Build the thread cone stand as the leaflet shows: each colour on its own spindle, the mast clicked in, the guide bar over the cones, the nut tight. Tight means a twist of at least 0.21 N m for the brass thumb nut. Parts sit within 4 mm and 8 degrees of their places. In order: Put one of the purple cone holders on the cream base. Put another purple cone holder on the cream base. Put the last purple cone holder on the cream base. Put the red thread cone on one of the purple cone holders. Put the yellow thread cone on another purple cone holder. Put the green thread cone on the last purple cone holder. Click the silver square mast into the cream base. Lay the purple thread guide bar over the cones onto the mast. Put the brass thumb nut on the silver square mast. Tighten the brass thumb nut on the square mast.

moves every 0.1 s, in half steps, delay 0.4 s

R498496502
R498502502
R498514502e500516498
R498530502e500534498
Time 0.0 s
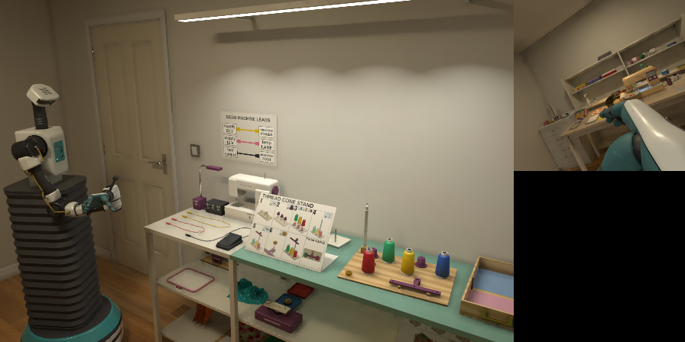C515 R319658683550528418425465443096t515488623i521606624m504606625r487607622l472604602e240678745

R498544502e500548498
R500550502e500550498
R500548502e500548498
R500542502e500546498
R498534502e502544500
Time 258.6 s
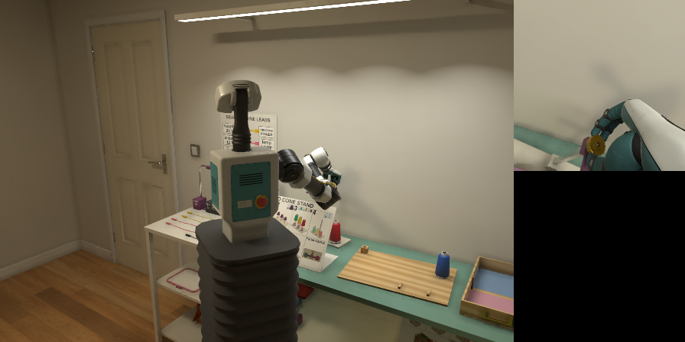C515 R592660753499600500581501558021t514528624i523564625m507565624r491541558l479541552e568638661

hold
Rt504511497i500496499m500496499r500501499
hold
Ri499497499
Ri499496499
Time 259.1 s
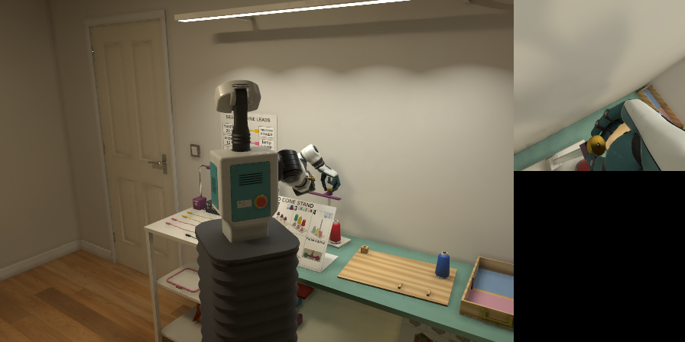C515 R592660753500600500599500489021t514528624i523564625m506565624r490542556l478542551e547628678

Rt501509498i499496499m500496499
Rt500503499i500498499m500498499
R499496496499498502500t500499500i501500500m500501500
R499496498499474502500t500497500i500503500m500503500
R499496498500446500500t500496500i500504500m500504500
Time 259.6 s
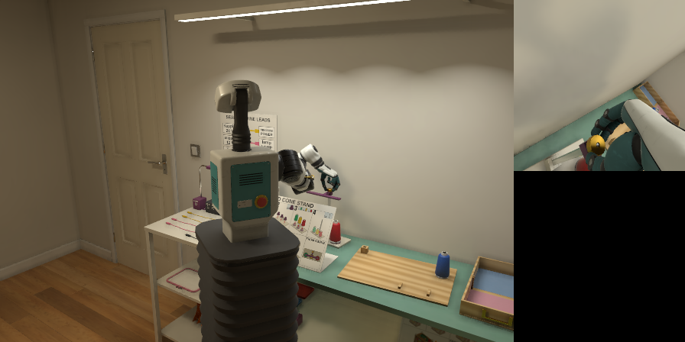C515 R592660753500600500599500487021t516529624i523565625m506565625r490543556l478541551e547628678

R499496496500426500500t500497500
R500496494502412501500r500499502l500499501
R499496496502400501500t500499500i500502500r500497503l501497503
R499496498500396500500m500501500r500498506l501498505
R496494499500394500500i500501501m500501501r500499504
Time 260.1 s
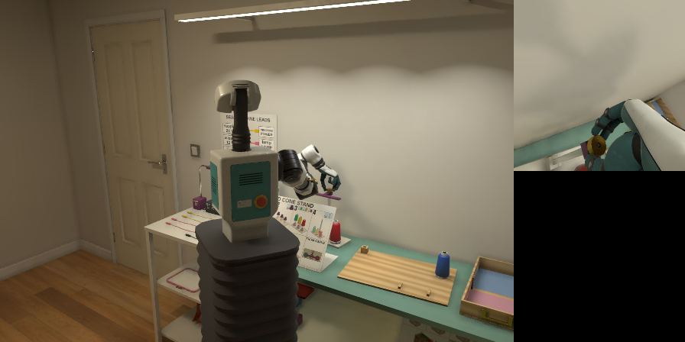C515 R592660753500600499599500512029t515525624i524568625m506569625r490543556l478541551e551633674

R496494499501394502500
R497494497501398502500r500500502l500501503
R497494497501408502500
R498494499501418502500r500500502l500500503
R500494500501422502500r500500502
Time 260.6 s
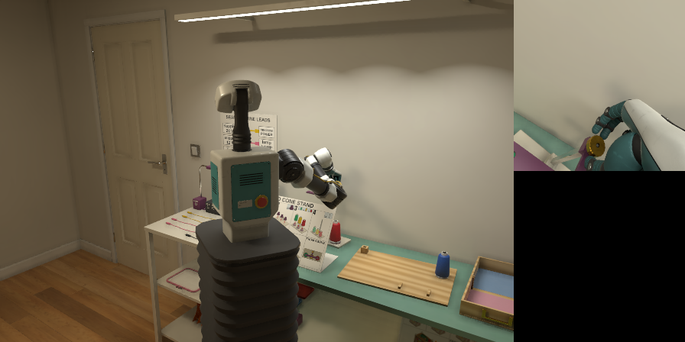C515 R592661753501600499552500586032t515523624i524570625m506571625r490540561l479539556e577636655

R502496501499424502500r500500502
R500496500499426502500r500500502
R496496499501444502500
R495496496502472501500
hold
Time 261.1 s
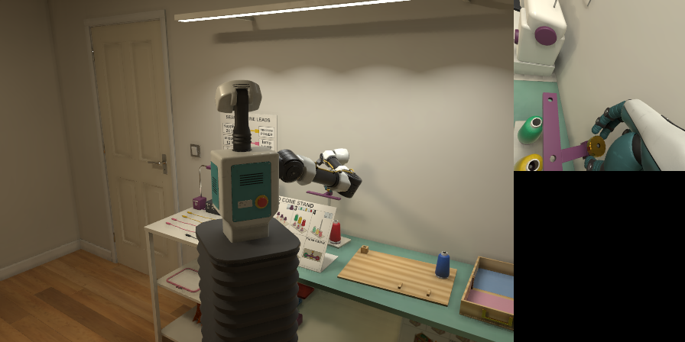C515 R592660753501600500476500597032t515523624i524570626m506571626r490540564l478539559e590621649

hold
hold
Rt500506501i500494500m500494500
Rt500510501
Rt500507500i500493499m500494499
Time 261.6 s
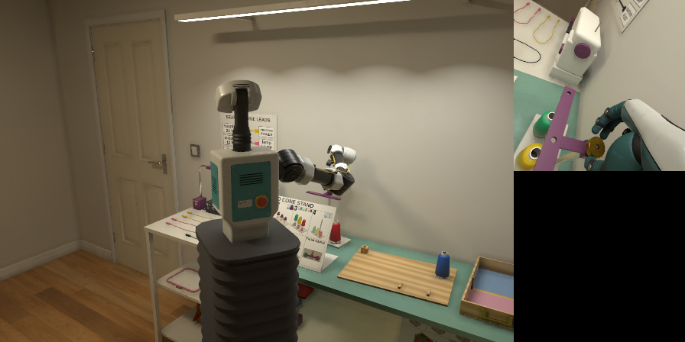C515 R592660753500600500446500584032t515523624i524570626m506571626r490540566l478539559e584621657

R499496496501508498500t500499499i500494499m500494499
R499498498499532498500t500512496i499494498m500495498
R499498498498560499500t502528490i498488496m500488495r500500497l501500498
R497496495500574500500t505541481i497483493m499483491
R497496495502576501500t505541481i497483493m499482491r500500497l501500497
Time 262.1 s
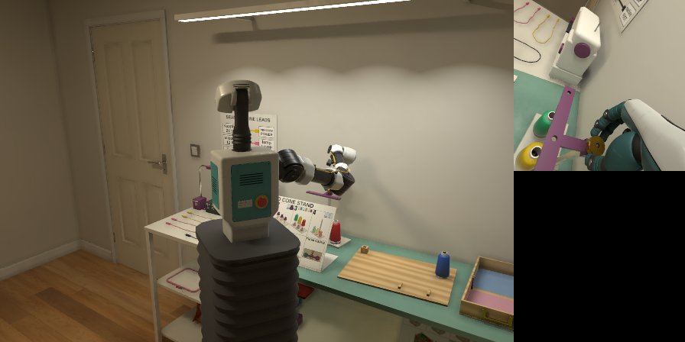C515 R592660753500600500447500585023t516527625i524564625m506565626r490540566l478539559e584621657

R499496498502578501500i497482493m499481491r500500497
R498496499500582500500l501500498
R498496499500594500500r500500497l500500498
R498496499500608500500t505538482r500500497l500500498
R501496498501618498500t505537483i496483493m499482491l500500498
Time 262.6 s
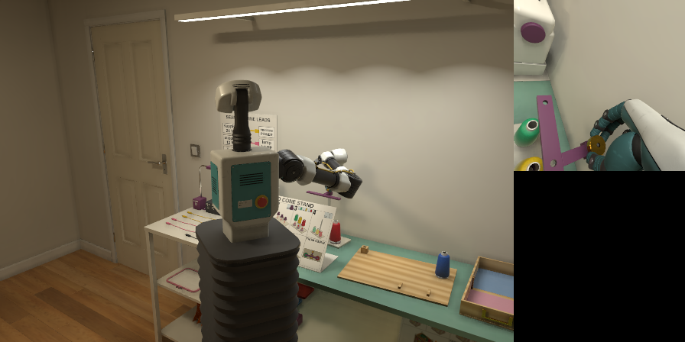C515 R592660752500600499500501600019t515530624i524562625m506564625r490540563l479539557e590622649

R501496498499620498500i496483494r500501498l500501498
R497496497499586498500t504536484m500483492r500501498l500501498
R497494497498540499500t503537483
R499496496498510499500
Rt504535484r499501499l500501499
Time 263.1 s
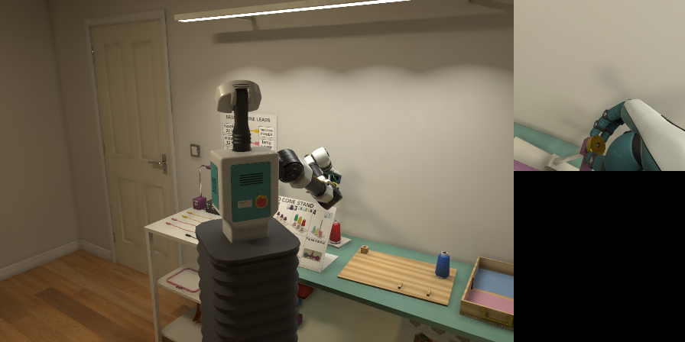C515 R592660753499600501579500561019t516529624i524562625m505564625r490540559l479540553e573637658

Rt503535485i498483493
R499496496500508500500t503534485m499484492r499501499l500501499
R499496496500534500500t503533486i498484494r500502499
R499496496500558500500
R499496498500568500500
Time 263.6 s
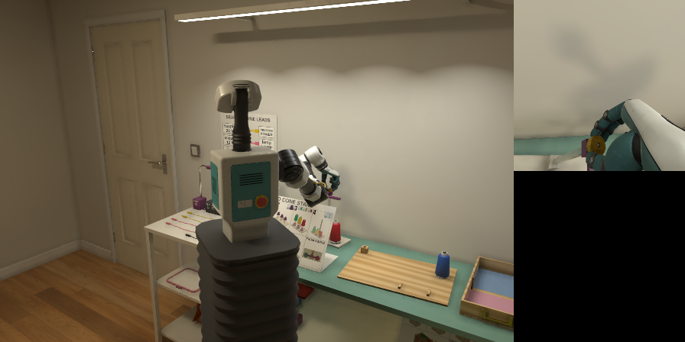C515 R592660753500600500593500536019t516529624i523563625m506564625r490541557l478541551e560638667

R499494496500562500500
R499494496498536499500t506529489i496487495m501486494
Rt506525491i496489496m501488495
R500494494t507528489i496487495m501486494
Rt508532487i497485494m500484493
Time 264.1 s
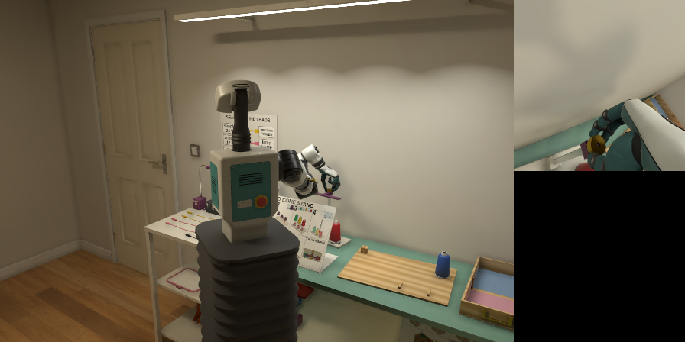C515 R592660753499600500600501497018t513530624i525562625m504564625r490543556l478542551e551632675

hold
Rt503515496i498493498m500493498
Rt499499500i499501500m500501500
R500496494502478501500t499497500i499503500m500503500
R499496496502448501500t500496500i500505500m500505500
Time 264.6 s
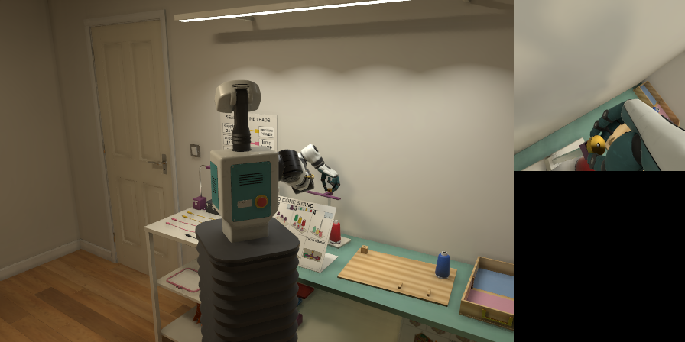C515 R592660753499600499599500487018t513530624i525562625m505564625r490543556l478542551e547628679

R499496496500430500500t501494500i500507500m501507500r500499502l500499501
R499496496500414500500t502495500i500506500m501504500r500498506l501498505
R497496497500402500500m501501500r500498504l500499504
R496496499502394501500t501500500i499501500r500497504l500499503
R496494499502394501500r500498504l501498503
R495494496501394502500l501498503
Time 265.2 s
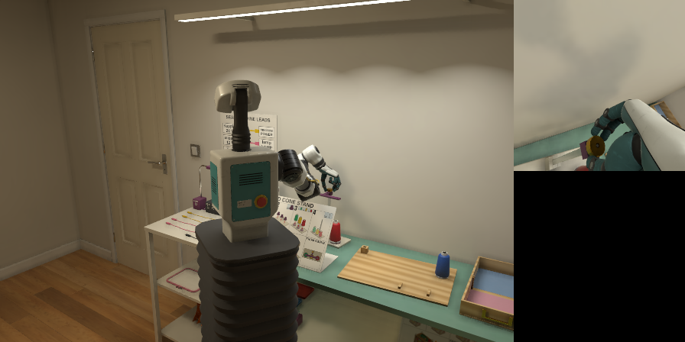C515 R593660753500600499599500516030t513524624i524568625m505570625r490543556l478541551e554635672

R494494498499394502500
R494494498501404502500t500501500r500500502l500500501
R496494499501414502500l500501501
R498494499501420502500r500501501
R499494502501424502500r500501501l500501501
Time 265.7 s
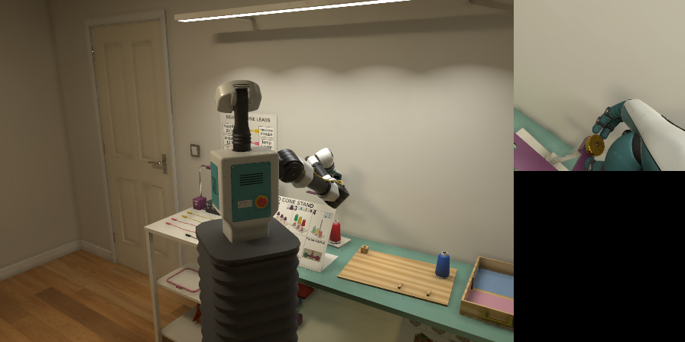C515 R593661752501600499556500583034t515522624i523571625m506571625r490539563l479539557e582633652

R498496499501426502500
R494496498501438502500
R494496498502466501500
hold
hold
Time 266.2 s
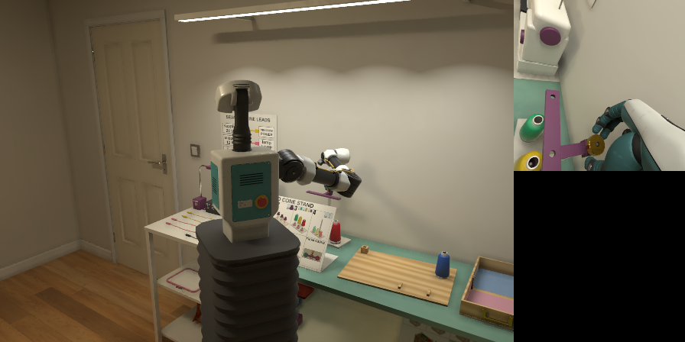C515 R593660752501600499473501596033t515523624i523571625m506571625r490540565l478539559e589621651

R500496494500500500500
hold
hold
R497496497t500504500i500496500m500496500
R494494498t500503500m500497500
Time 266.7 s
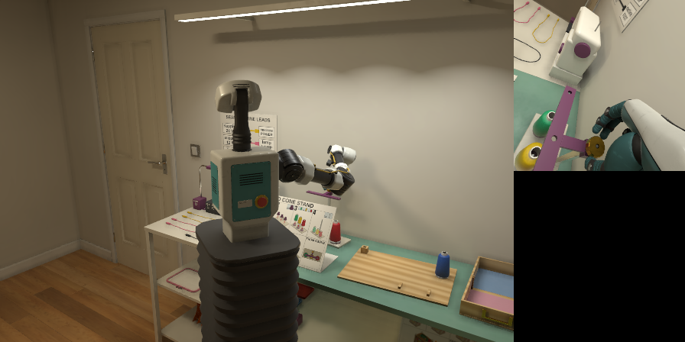C515 R592660753500600500446500584033t515523624i523571625m506571625r490540566l478539559e584621657

R495494496500502500500t501511498i500495499m500495499r500500499l501500499
Rt502524492i499490497m500489496r500500497l501500497
R499496498500502500500t505537485i498484495m499484493
R496496499501506498500t505536484i498484495m499484493r500500497
R496494499501530498500t505536484i498482494m499484493r500500497l500500498
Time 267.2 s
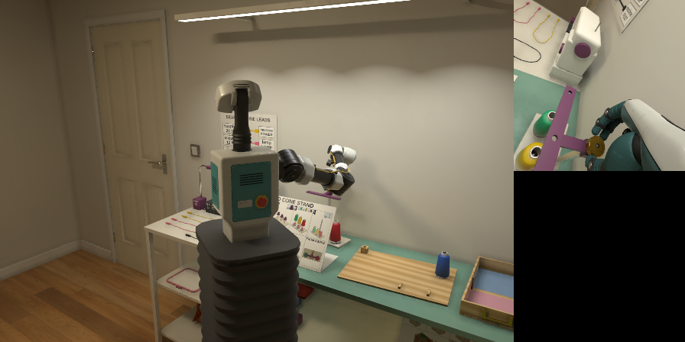C515 R592660753500600500446500584028t515525624i523568625m506568625r490540566l478539559e584621657

R496494499500558500500t505536483l501501498
R496496499500570500500r500500497l501501498
R496496499502572501500t508537483r500500497l500501498
R496494499502572499500
R496494501501570498500r500501498l500500498
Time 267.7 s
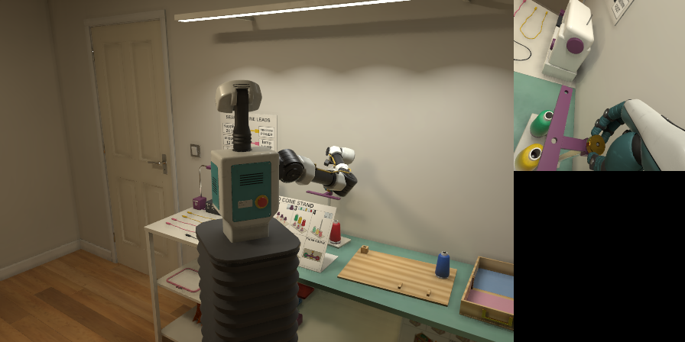C515 R592660752500600499460501592019t513530624i524564624m505563624r490540561l479539555e586621655

R498494501500546500500
R498494499t513537483m501484493r499501498l500501498
hold
hold
Rt515537482r500502499
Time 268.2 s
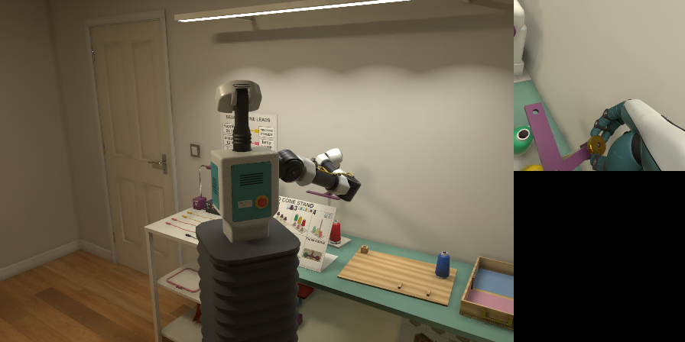C515 R592660753500600500520500598018t508530623i524562624m505564624r491540558l479540552e589625648

Rt508520494i498492498m499491497r500501500
R498496499500502500500t499500500i500499500m499500500r500499500
R498496499500506500500t499498500i500502500m500502500
R499496498500512500500t500497500i500504500m500504500r500499500
R499496498500514500500t503494500i500508500m500507500r500500502l500499501
Rt506494500m500505500r500500504l500498505
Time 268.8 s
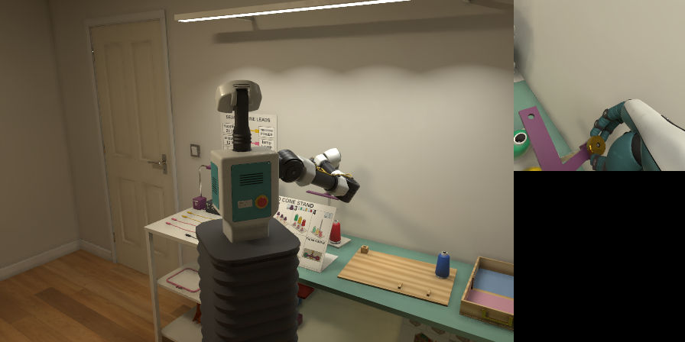C515 R592660753500600500523500597019t509530623i524563624m507564624r490542556l478541551e588626649

Rt506496501i499503501m500502501r500500507l500499504
Rt504500501
Ri499500501r500500504l501500502
Rt501507500i500495500m500494500r500500503l501499505
Rm500489500
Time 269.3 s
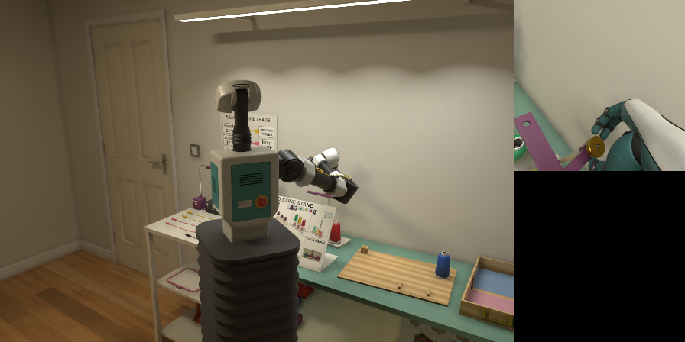C515 R592660753500600500530500595033t510523624i525570624m506571625r490541558l478540553e587628649

R497498497t501506500i500494500m500494500
R497498497499502498500t501500500i500495500m500497500
Ri500495500m500500499
R499498498500502500500t501515496i499494498m500490496r500500499l500500499
R499498498500504500500t503530489i498487495m499484493r500500497l500500497
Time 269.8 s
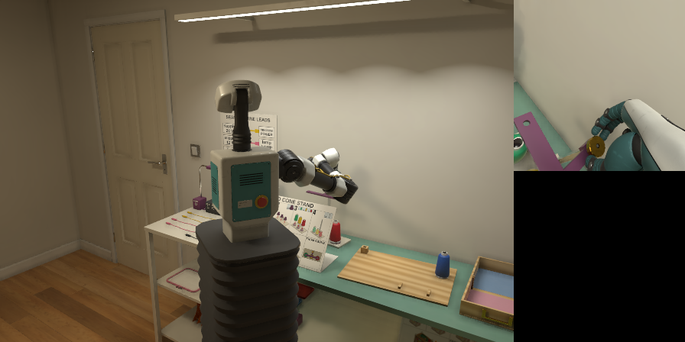C515 R592660753500600500530500595025t515526625i524567625m506566626r490540565l479539559e587628650

R499498496500522500500t505540482i497482492m499479490l501500497
R499496496500540500500t503532487i498486495m499483493r500500497
R499496498500550500500t503529489i498488496r500500497l501501497
R499496498500548500500t505532487i497487495m497480492
R499496496500532500500t509536484i497486494m497478490r500500497l500500498
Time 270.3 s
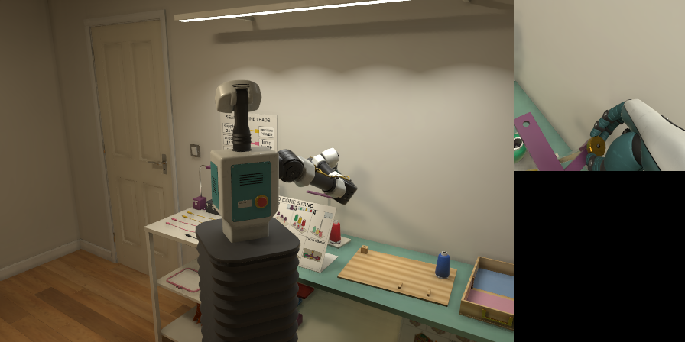C515 R592660753501600499532500595020t515528624i524562625m507564625r490540565l479539559e586629650

Rt511535484i497488494m498478489r500501497l500500498
Rt512533486i497489496m500478490l500500498
Ri497488495m501480490r500501498l500501498
Rt510533486i496485495m499479490r500501498
R499496498500506500500
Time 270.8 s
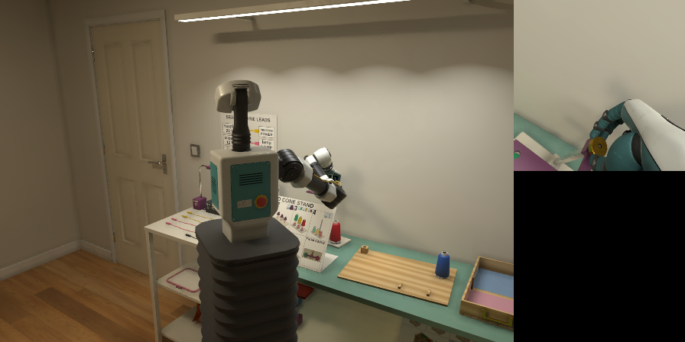C515 R591660753500600500563500578018t510529624i524559624m506565626r490540560l479540555e576636655

R499496498500518500500t509531487m500480491r499501499l500501499
R499496498500528500500i497485494r499501499
R499496498500530500500t510530488i497486495m500481491l500501499
R499496496499524498500t512530488r500501499
Ri497487495
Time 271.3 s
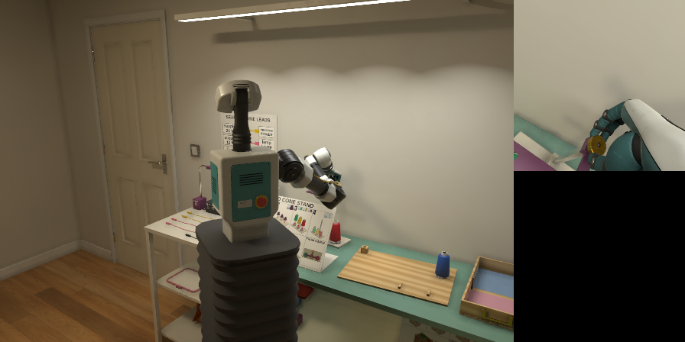C515 R592661753500600500564500577018t512530624i524562625m506565626r490542557l479541552e576636656

R499496496
R499496496500502500500t513529489
Rt514528489i496488495
Rt511522493i497491497m499486494
Rt504508498i499497499m500495498
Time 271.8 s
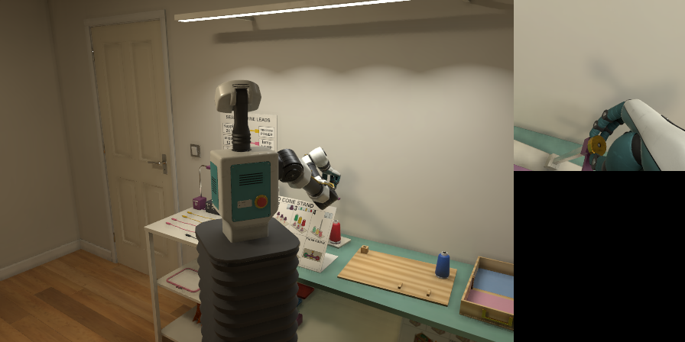C515 R592661753500600499578500563018t510530623i525561625m506565626r490543556l478542551e569638660

Rt500499500i500501500m500501500
R501496496t500497500i500503500m500503500
Rt500495500i500505500m500504500
Rt503492500i499510500m500508499r500498504l500498504
Rt504493500i498510500m500505499r500499504l500499503
Rt503497500i498505500r500498507l501498506
Rt502500500l501500503
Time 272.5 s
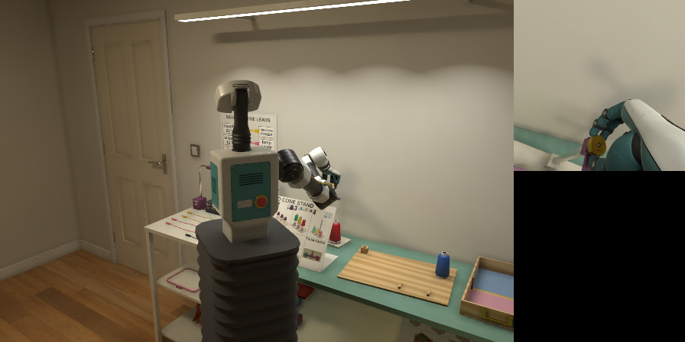C515 R592661753500600499578500563024t510527624i526564625m506567626r490543556l478542551e569638660

Rm500499500r500500504l500500503
Rr500500502l500500502
Rr500500502
hold
Rr500500502l501500501
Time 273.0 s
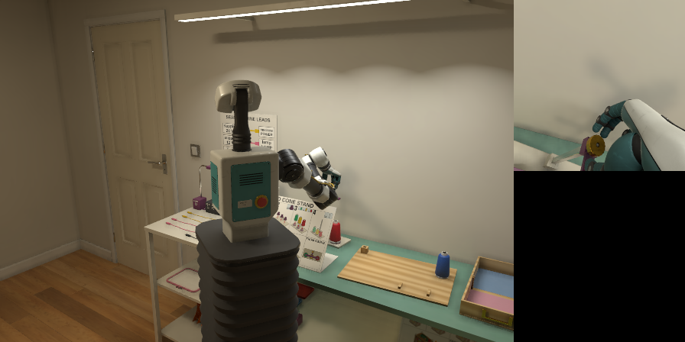C515 R592661753500600499578500562037t514521624i524573625m506573625r490540563l479540557e569638660

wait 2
Rt500510500i500490500m500488500l500499501
R497496497500502500500
Rt500510501i500490501m500495500
Rt501499500i500501500m500498499
Rt502513496i499494498m500491496r500500498l500501498
R499498498500502500500t503527489i497487495m500484493r500500497l501500497
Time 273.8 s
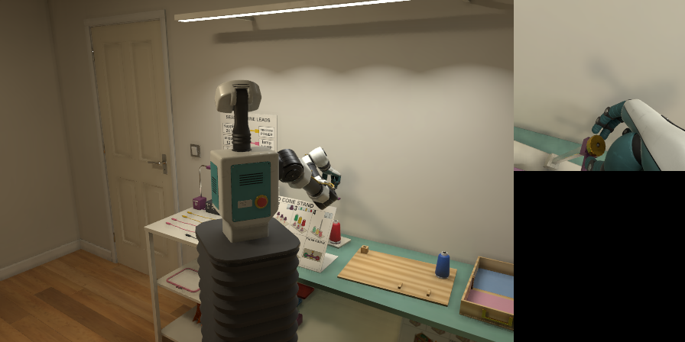C515 R592661753500600499578500562026t515526624i524568625m506566626r490541566l479539560e569638660

Rt504533486i497483494m499482492l501500497
R499496498502506501500r500500497l501501497
R499494498502522501500t505534486i498482494m499481492r500500497l501500497
R499494498500538500500t506537483i497480492m500479490r500500497l500500498
R498496499498548499500t507537483i497481493r500500497l500500498
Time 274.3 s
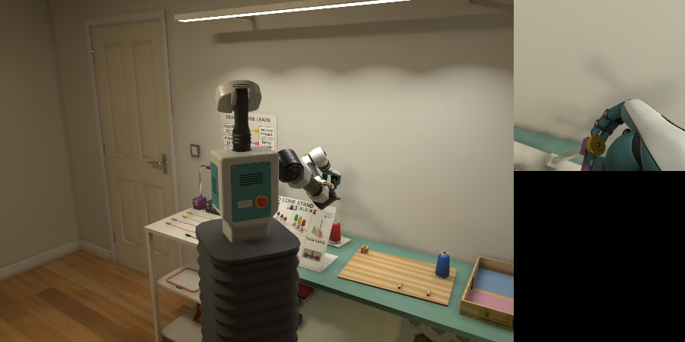C515 R592661753500600499579500561020t514529624i524564625m507564625r490540564l479539558e568638661

R497496497500548500500t509537483l500500498
R497494497500530500500t511536483i497484494r500501497l500501498
Rt513534485i497486495m496479491l500501498
Rt515532486i496488495m496480490r500501498
R497494495501502498500t515531487m496480491l500501499
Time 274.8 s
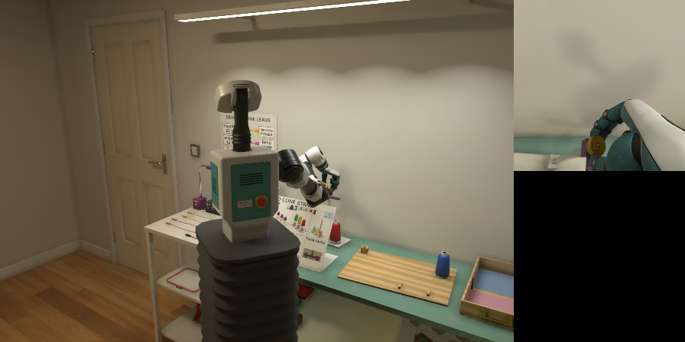C515 R592661753500600499593501537018t509529624i525561625m509564625r490540560l479540554e561638666

Rt516529488m497481491r499501499l500501499
R499496496500502500500i498488496
Rt508515496i499493498m500490496
Rt499500500i500499500m502500500r501499500l500499501
Rt498498500i500502500m501502500
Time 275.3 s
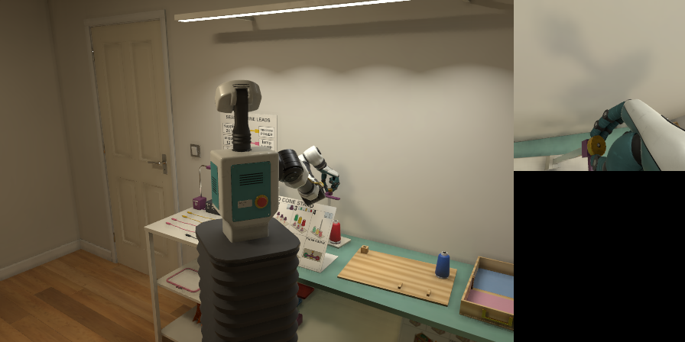C515 R592661753500600500596500529019t508530623i524562625m507565626r490541557l478541552e557637669

Rt499497500i500504500m501504500
Rt502491500i500511500m500510500r500499502l501500502
Rt505487500i499516500m500512499r500500504
Rt505491500i499510500m499508499r499499503l501499505
Rt504496500r499500506l500499503
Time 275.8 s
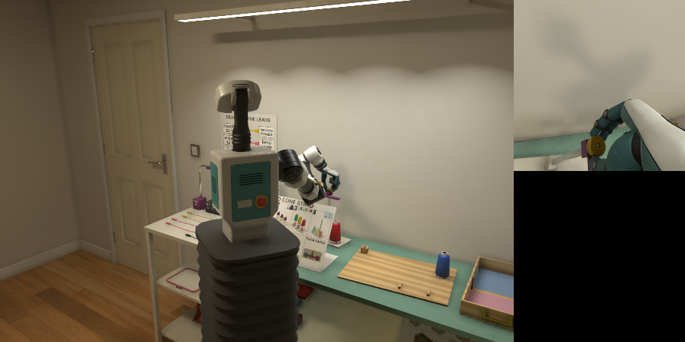C515 R592661753500600499596500529023t508527624i524564625m507566626r491541557l478541552e557637669

Ri500499500l500500503
Rl500500502
R499494498t501501500r500500502
Rl500500502
Rl500500501
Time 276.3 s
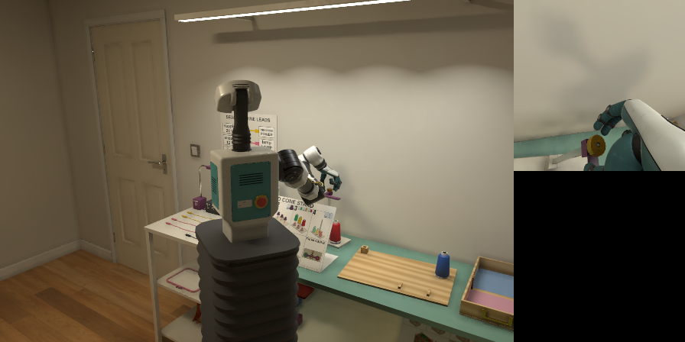C515 R592661753500600499596500528047t513515624i524578625m506578625r490540563l479540556e557637669

hold
R497486495l501499501
R495470495
R483452493
R463442492
R447440489
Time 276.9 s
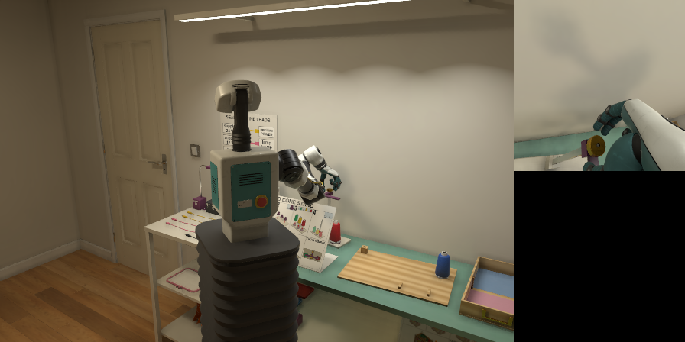C515 R592660753500600499596500528046t514516624i524577625m506578625r490540566l478540559e557637669

R441440487
R449450490
R463462492
R477476493
R489486495
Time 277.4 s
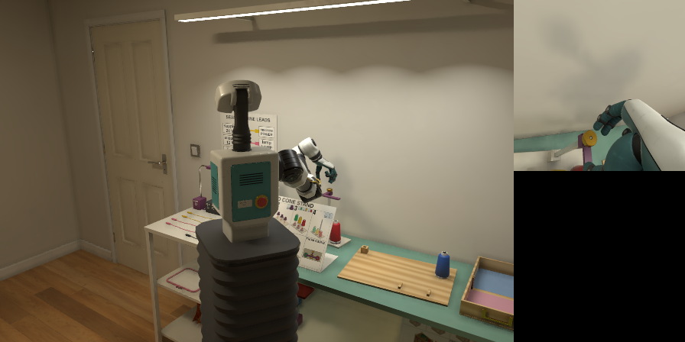C515 R584648751500600500596500528046t514516624i524577625m506578625r490540566l479539560e554635671

hold
hold
hold
hold
hold
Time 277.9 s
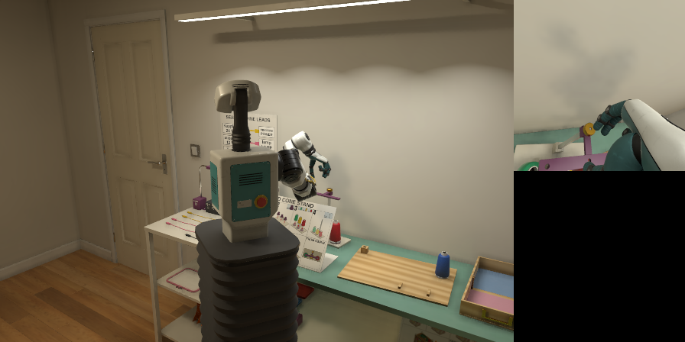C515 R577642750500600499596500528046t514516624i524577625m506578625r490540566l479539560e549634674

hold
hold
hold
hold
hold
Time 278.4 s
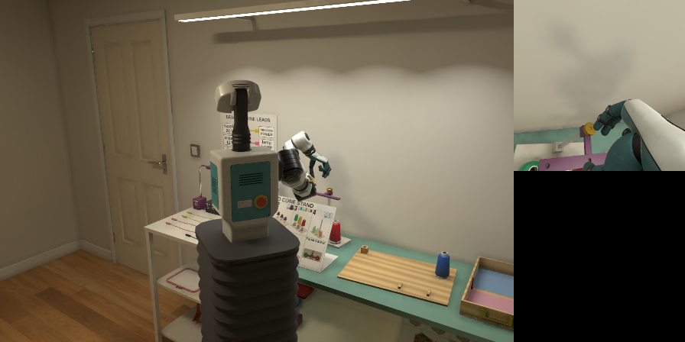C515 R577642750500600499596500528046t514516624i524577625m506578625r490540566l479539560e549634674

hold
hold
hold
hold
hold
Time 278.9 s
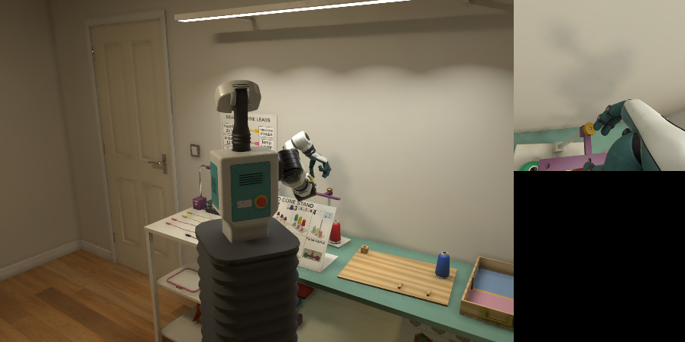C515 R577642750500600499596500528046t514516624i524577625m506578625r490540566l479539560e549634674

done
